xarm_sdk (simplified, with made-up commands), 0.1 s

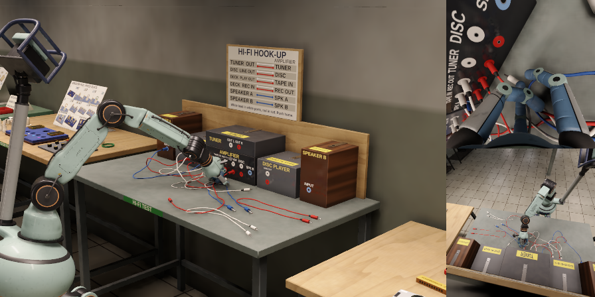R 670 -223 18, 72 4 -70, -70 -4 -72, 21, tips 0 28 101, 14 9 145, -10 6 141. Base. Camera -935 -1950 745, 66 71 -24, 73 -68 0
arm.set_servo_cartesian([670.1, -222.6, 17.8, -134.2, 0.0, -86.4])
arm.set_gripper_position(128)
arm.move_thumb(0.0, 28.0, 101.0)
arm.move_index(14.2, 8.5, 145.5)
arm.move_middle(-10.1, 5.7, 140.6)
base.move(0.0, 0.0, 0.0)

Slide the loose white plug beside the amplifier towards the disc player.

arm.set_servo_cartesian([669.5, -222.6, 10.1, -134.6, 0.2, -86.3])
arm.set_gripper_position(279)
arm.move_thumb(0.0, 27.9, 99.8)
arm.move_index(25.0, 25.6, 149.8)
arm.move_middle(-19.7, 21.5, 146.1)
base.move(-0.1, 0.0, 0.0)
